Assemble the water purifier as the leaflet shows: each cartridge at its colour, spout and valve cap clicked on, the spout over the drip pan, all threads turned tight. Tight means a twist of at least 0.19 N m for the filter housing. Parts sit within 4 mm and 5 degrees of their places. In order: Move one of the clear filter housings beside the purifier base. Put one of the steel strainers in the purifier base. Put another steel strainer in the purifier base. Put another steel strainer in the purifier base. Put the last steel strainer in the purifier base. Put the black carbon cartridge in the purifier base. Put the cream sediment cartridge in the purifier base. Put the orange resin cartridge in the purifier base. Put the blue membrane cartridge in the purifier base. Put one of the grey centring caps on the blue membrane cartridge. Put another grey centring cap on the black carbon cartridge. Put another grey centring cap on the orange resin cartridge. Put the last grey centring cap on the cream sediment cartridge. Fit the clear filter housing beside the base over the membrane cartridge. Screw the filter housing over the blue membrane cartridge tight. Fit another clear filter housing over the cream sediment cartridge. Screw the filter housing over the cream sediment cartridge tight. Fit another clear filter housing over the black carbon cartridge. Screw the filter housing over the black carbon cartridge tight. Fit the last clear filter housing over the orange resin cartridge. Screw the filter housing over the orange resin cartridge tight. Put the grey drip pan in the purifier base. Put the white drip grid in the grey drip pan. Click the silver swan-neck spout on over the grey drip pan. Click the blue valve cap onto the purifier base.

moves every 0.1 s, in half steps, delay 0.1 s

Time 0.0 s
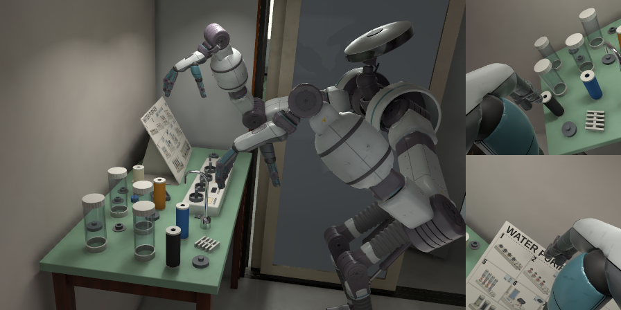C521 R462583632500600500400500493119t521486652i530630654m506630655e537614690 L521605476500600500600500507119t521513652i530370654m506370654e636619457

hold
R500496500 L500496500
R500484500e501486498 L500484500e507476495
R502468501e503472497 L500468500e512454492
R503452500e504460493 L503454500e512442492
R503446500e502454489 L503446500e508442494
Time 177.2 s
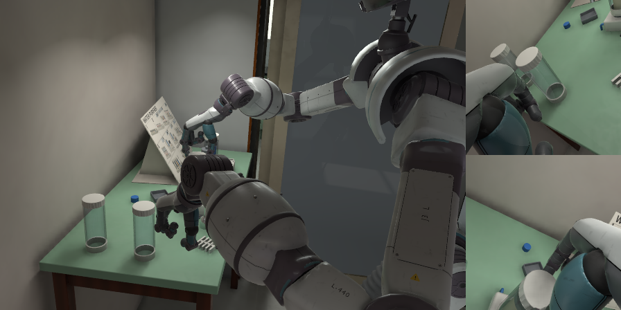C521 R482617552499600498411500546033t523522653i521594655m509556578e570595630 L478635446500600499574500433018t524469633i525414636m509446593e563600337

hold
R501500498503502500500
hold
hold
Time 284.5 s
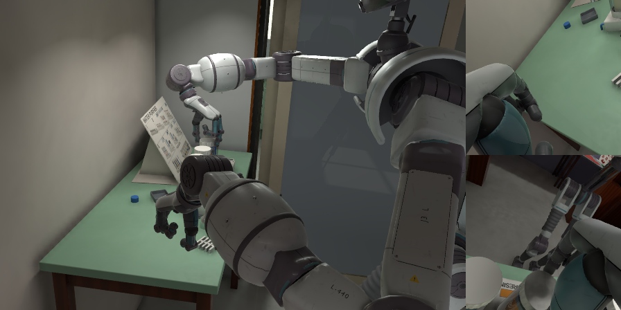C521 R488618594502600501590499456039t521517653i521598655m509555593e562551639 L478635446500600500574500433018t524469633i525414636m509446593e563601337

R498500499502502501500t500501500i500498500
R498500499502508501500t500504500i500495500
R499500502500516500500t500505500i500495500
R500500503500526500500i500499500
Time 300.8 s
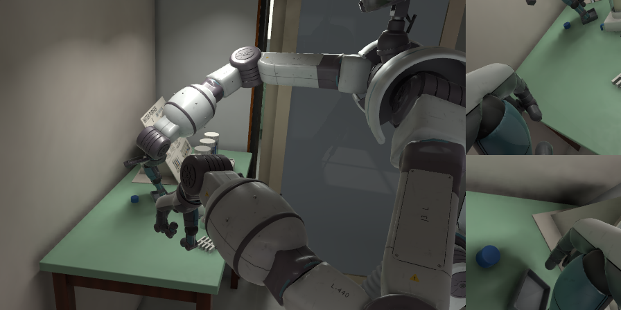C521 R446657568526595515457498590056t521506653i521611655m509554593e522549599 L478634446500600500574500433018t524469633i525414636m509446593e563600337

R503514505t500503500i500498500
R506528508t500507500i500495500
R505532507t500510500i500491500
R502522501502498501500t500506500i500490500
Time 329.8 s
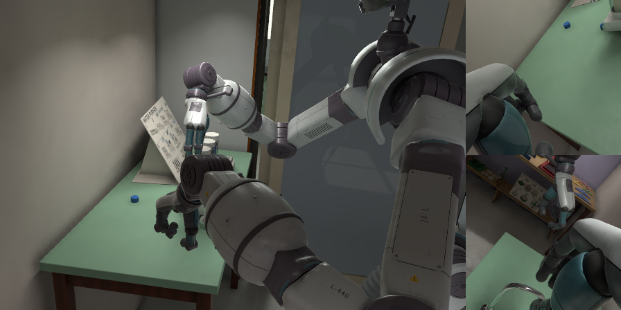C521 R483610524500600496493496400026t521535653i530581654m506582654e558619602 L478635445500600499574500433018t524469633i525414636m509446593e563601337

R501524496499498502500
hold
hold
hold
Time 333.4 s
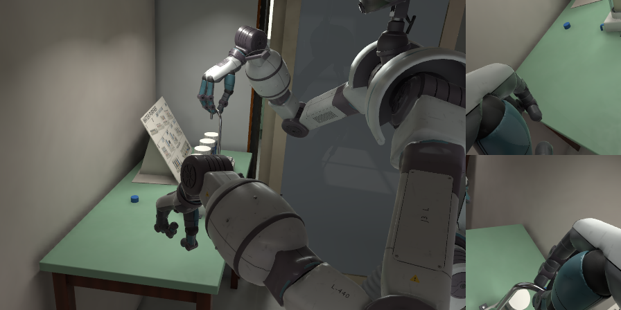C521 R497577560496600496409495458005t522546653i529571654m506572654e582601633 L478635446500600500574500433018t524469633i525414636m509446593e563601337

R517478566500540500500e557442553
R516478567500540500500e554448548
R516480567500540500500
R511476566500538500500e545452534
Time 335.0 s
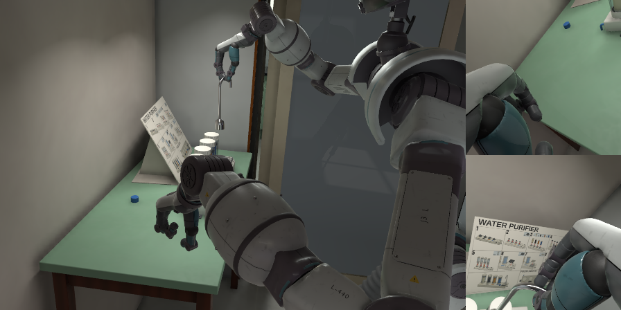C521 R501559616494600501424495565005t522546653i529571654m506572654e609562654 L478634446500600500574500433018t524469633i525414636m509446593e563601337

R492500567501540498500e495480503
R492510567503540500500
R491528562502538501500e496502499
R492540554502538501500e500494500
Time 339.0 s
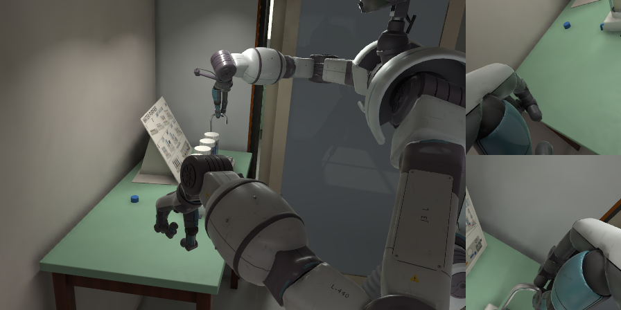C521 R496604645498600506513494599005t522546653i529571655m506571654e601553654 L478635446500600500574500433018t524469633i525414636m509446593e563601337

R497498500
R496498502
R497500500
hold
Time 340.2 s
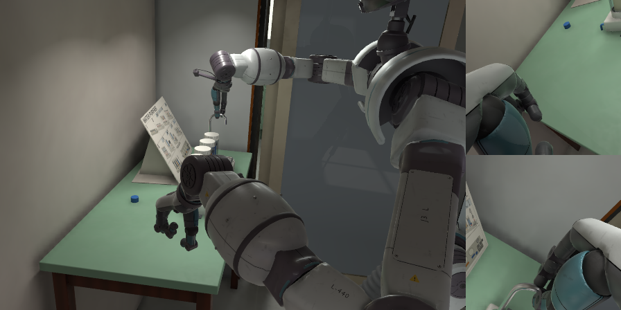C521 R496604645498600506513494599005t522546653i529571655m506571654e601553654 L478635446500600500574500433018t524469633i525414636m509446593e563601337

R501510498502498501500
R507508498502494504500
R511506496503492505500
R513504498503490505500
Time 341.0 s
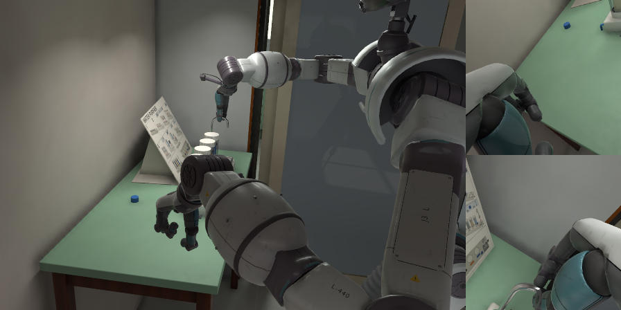C521 R498608644493599508506492600005t522546653i529571655m506571654e607553655 L478635446500600500574500433018t524469633i525414636m509446593e563601337

R500510500
R500506500
hold
hold
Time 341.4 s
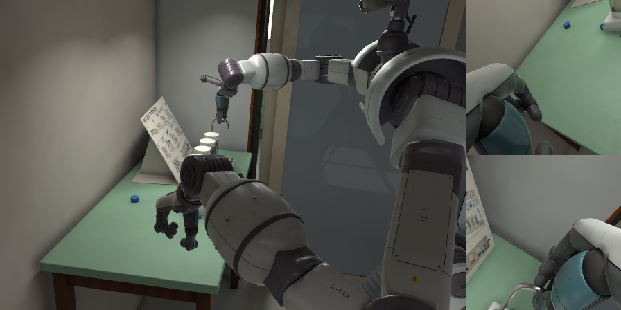C521 R498609644492599508506492600005t522546653i529571655m506571654e608554655 L478635445500600500574500433018t524469633i525414636m509446593e563601337

hold
Rt501507498i500495498m500498499
R499500502t500501500i500499500m500499500
Rt500499500i500501500m500501500
hold
R498500499t500499500i500501500m500501500
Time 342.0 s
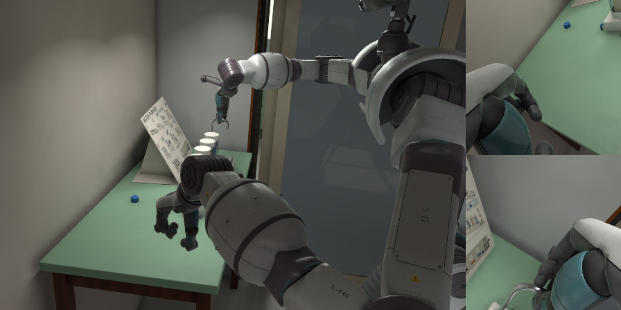C521 R498609645492599508506492600008t522544653i530572655m506572654e608554655 L478635446500600500574500433018t524469633i525414636m509446593e563601337

hold
R500498500
R502496501
R502490501t500501500
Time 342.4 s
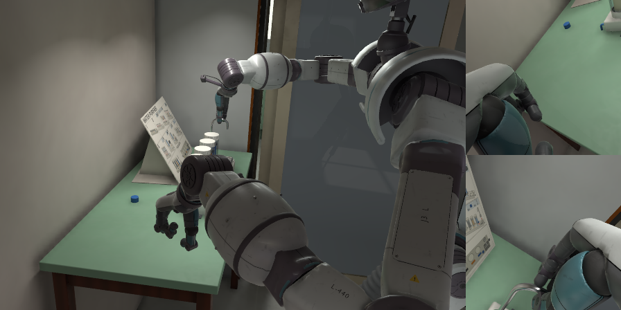C521 R498609645492599508506492600009t521543653i530573655m506573654e608553655 L478635446500600500574500433018t524469633i525414636m509446593e563601337

R500484500500500497500
R502478501495500490500
R502480501493500483500t500499500
R502486501495500488500
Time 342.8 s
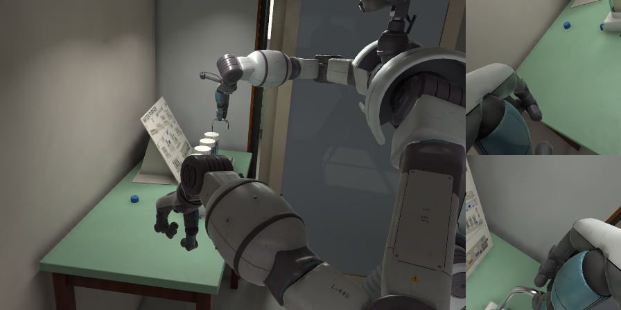C521 R499605645498600506505494600009t522544653i530573655m506573654e606553655 L478634445500600500574500433018t524469633i525414636m509446593e563601337

hold
hold
hold
R500502500t500504500i500495500m500497501
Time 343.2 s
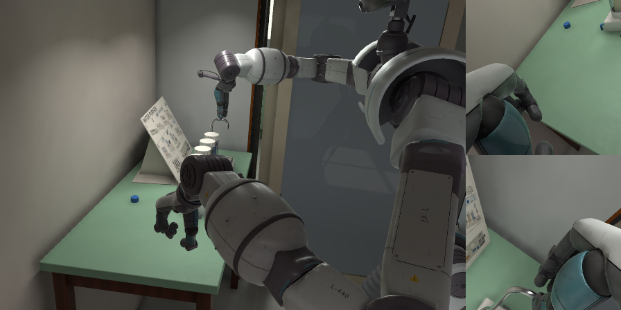C521 R499604645500600505505495600010t521543653i530573655m506573654e605553655 L478635446500600500574500433018t524469633i525414636m509446593e563601337

R500504500501498498500t500506500i500494500m500496501
R500504500i500493500m500495500
R500504500t500505500i500495500m500494500
R500508500t500503499i500496499m500498499e502494501
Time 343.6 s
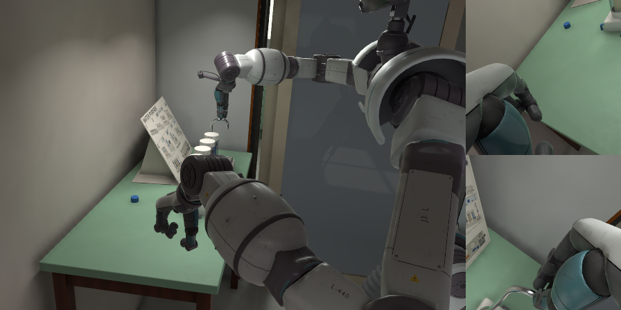C521 R499605645501600505504495600000t521548654i530566655m506567655e605553655 L478635446500600500574500433018t524469633i525414636m509446593e563601337

R500512500t501512496i500491496m500495498
R502508501t502523491i499484493m500493496
Rt502519494i499487495m500494498
R500504500t502512496i500490497m500497499
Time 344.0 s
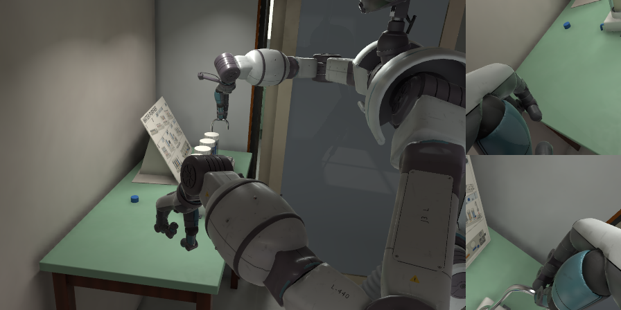C521 R499606645500600505504495600000t520553652i529565655m506564653e605552655 L478634445500600500574500433018t524469633i525414636m509446593e563601337

Rt502506498i501493498m500499500
Rt502503499i500495498m501500500
R499510502t501504499i499495498
R499514502
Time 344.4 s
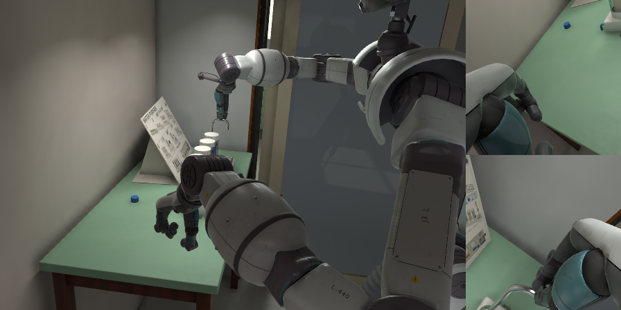C521 R499606645500600505504495600000t520551653i530565655m506564654e605552655 L478635445500600500574500433018t524469633i525414636m509446593e563601337

R500518500m499499500
R500522500
hold
hold
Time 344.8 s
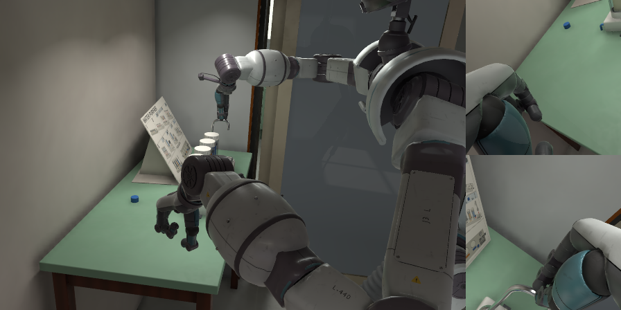C521 R499607644500600506505494600000t520552653i529565655m505564654e605553655 L478635445500600500574500433018t524469633i525414636m509446593e563601337

hold
Lt500501501i499499502
Lt501508510i498490512
Lt501520518i496474518
Lt501532518i497465514
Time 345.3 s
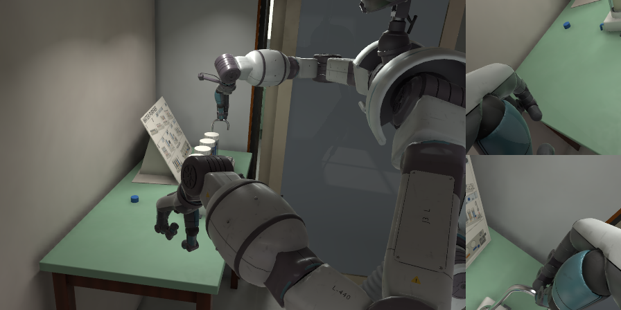C521 R499607644500600506505494600000t520552653i529565655m505564654e605553655 L478635445500600500574500433032t525477643i523402648m509446593e563601337

Lt498535509i499470505
Li500485500
Lt497512499i500493499
Lt498505499
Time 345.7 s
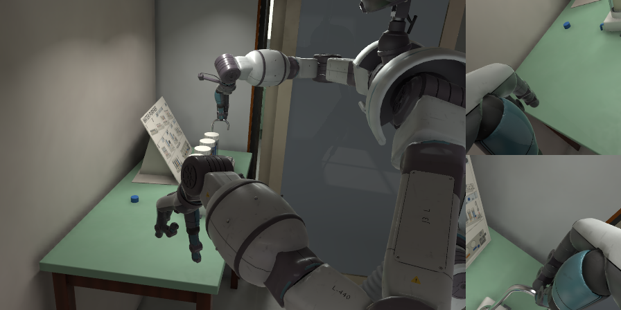C521 R499607644500600506505494600000t520552653i529565655m505564654e605553655 L478635445500600500574500433082t523511653i521372653m509446593e563601337

hold
Lt499499500
R500510503t502502499i500497499m500502500 L492502515t500496501i500503501
R500496500500500500500t502493500i500507500m500509500 L485504532500502500500t500492501i500507502
R500480500t501483501i500515501m500516501 L473506558500504500500t500490501i500509502
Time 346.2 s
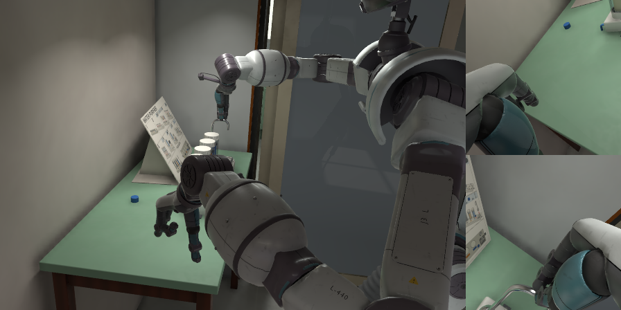C521 R499606644500600506504494600000t520550653i530566655m505567654e605553655 L477635448500600500574500433079t521509653i521374654m509446593e561603339

R500464500t501481501i500516501m500515500 L463508582500506500500t500489500i500510501
R493444505498494499500i500514499m500512500 L457510595500506500500t500489500i500510500
R481430507496484499500t500494500i500507499 L455512599502506501500t500489500i500510500
R469424510494480500500 L455510599t500489500i500510500
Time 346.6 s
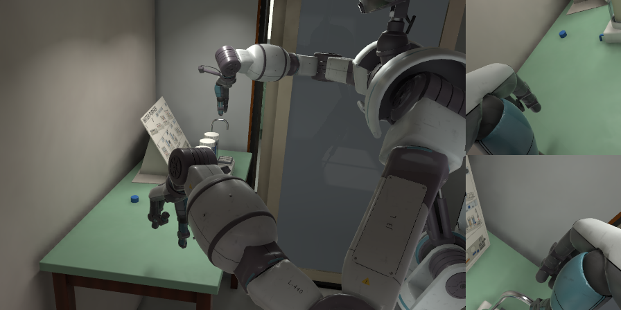C521 R497596645500600505500495600030t521532653i530583654m505583654e605550655 L468637466500600500571500429058t522495653i521387655m509446593e547615356

R463432512494480500500 L458512599500504503500t500489500i500510500
R464446511494484500500e481482497 L457512598500506503500t500490500i500510500
R471462509496488499500 L454514598500506503500t500490500i500510500
R482478505 L454512598502506501500t500491500i500510500
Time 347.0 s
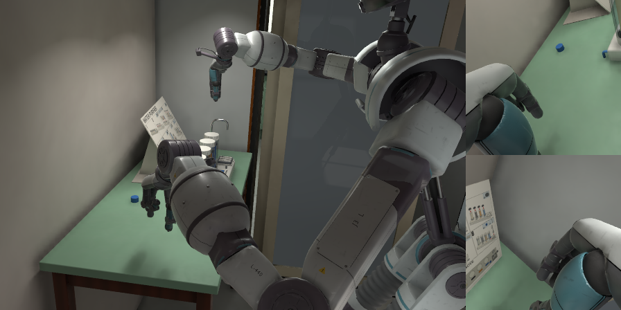C521 R491584647501600501488499599032t521532653i530584655m505584654e602547655 L459639486499600500568500427039t521482653i521400655m509446593e535621376

L457512598502506501500t500499500i500503500
L457512598502506501500t501489498i502513498m500500497
R502500501 L457512598t500501500i500503500m499500500
L457512598502504504500t500498500i500502500
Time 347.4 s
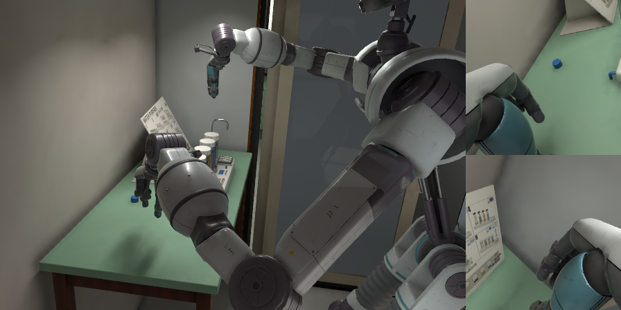C521 R490583647501600501487500599032t521532653i530584655m505584654e601547655 L450641507500600500565500424025t522474653i523411654m509446591e524623395

L457512598502506504500t500494499i500506499m500499500
L455514596502506501500t499500500i500499500m500500501
R500502500500498500500 L455514596502506501500t500501500
L455516596503506503500m500500501
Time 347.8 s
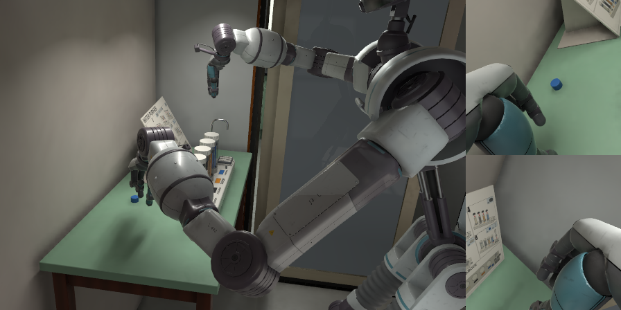C521 R490583647500600501487499599032t521532653i530584655m505584654e601547655 L440644527500600501562501421026t521474653i522410655m508446593e517621415

L457518598
L455520596503504503500
L455522596502506504500
L456528589500506503500
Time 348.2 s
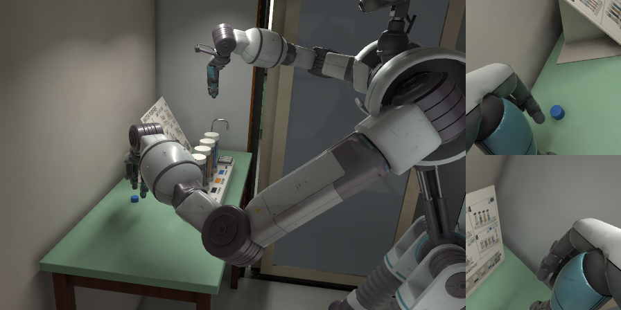C521 R490583647500600501486499599032t521532653i530584655m505584654e602547655 L431648547499600501558502419028t522476653i522408655m508446593e511617435

R500500500 L461532583
L473538558503502503500
L485542529
L493534505
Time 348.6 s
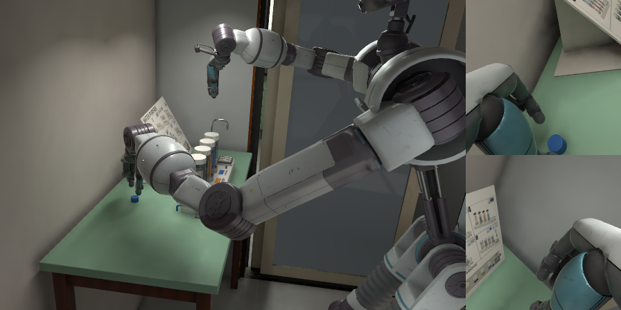C521 R490583648500600501486499599032t521532653i530584655m505584654e602547655 L425655560499600502556502417029t522476653i522408655m508446593e510614449

hold
hold
hold
hold
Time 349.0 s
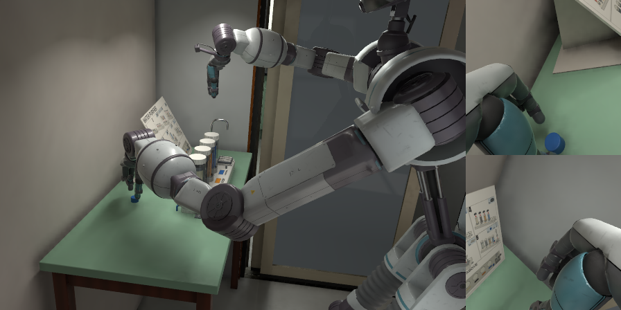C521 R490583647500600501486499599032t521532653i530584655m505584654e602547655 L425657560498600502557503418029t522476653i522408655m508446593e510615449

L500502500
R500500506 L500504500t500497500i500502500
R504500522 L500514500t500494500i500506500
R510500543 L500524500t500491500i501509500
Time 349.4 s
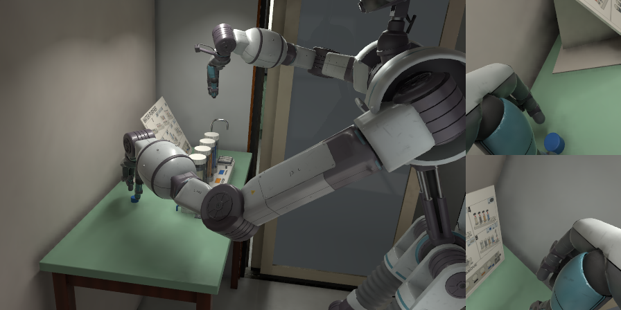C521 R490583649500600501486499599032t521532653i530584655m505584654e602547655 L425658560498600502557503418025t522474653i522410655m508446593e511615449

R514502566 L502528501t500489500i501511500
R513500576499500502500 L502522501t500490500i501511500
R513500567 L500514500t500492500i501505500
R507500546 Lt500502500i500501500
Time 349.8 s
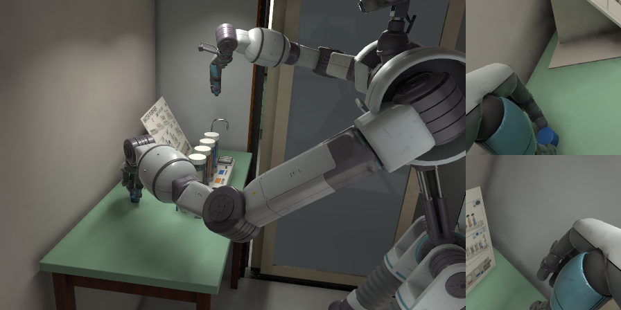C521 R493583663500600500487500599032t521532653i530584655m505584654e608547656 L425662560498600502557503418011t522465653i523420655m509446593e512616450

R503500521 Lt501493497i502509497m500500498
R499500507 Lt502484495i503518494m500501496
Lt502479493i503522492
Lt502479494m500500496
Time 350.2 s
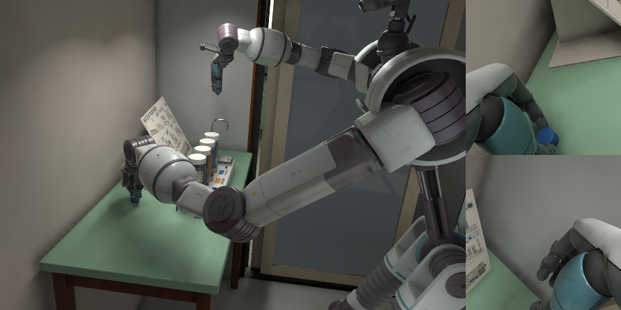C521 R493583666500600500486500599032t521532653i530584655m505584654e610546656 L425662560498600502557503418010t522464652i524422654m509446590e512616450

Lt502478493i503521493m500500496
L500498500t503479494m500500496
L500478500m500500496e490490494
L502450501
